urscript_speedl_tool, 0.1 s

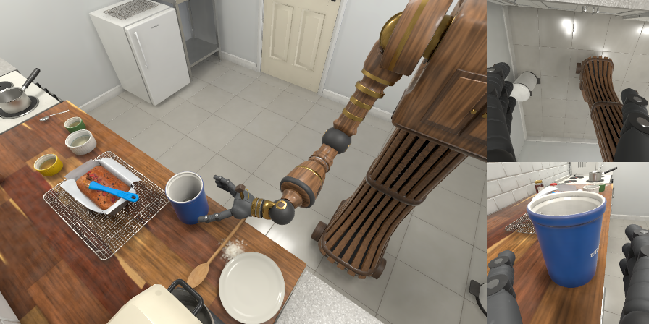R -116 711 418, -94 17 29, 29 0 96, 126, tips 0 -75 145, 23 74 147, 0 74 147, -23 74 147. L 696 438 29, 0 100 0, -80 0 60, 126, tips 0 76 145, 23 -74 147, 0 -74 147, -23 -74 147. Camera 835, -1 78 63, 100 2 0

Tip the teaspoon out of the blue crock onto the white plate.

speedl(in_tool([-0.065, -0.003, 0.120, 0.00, 0.00, 0.00]), a=5) # right
rq_move(0) # right
set_thumb([0.000, 0.000, 0.000]) # right
set_index([0.000, 0.000, 0.000]) # right
set_middle([0.000, 0.000, 0.000]) # right
set_ring([0.000, 0.000, 0.000]) # right
speedl(in_tool([0.000, 0.000, 0.000, 0.00, 0.00, 0.00]), a=5) # left
rq_move(0) # left
set_thumb([0.000, 0.000, 0.000]) # left
set_index([0.000, 0.000, 0.000]) # left
set_middle([0.000, 0.000, 0.000]) # left
set_ring([0.000, 0.000, 0.000]) # left
